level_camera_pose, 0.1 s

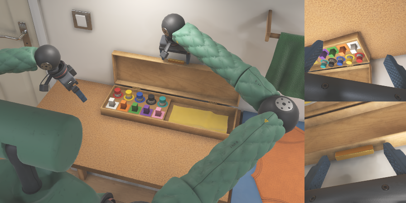R 98 840 1207, 10 94 33, -96 0 29, 96. L -301 878 1041, 30 93 23, -62 0 78, 110. Base. Camera 1882, 0 67 74, 100 0 0
R525710552510594533404500529096 L425719510530593523438500578110 B500500500

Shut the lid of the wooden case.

hold
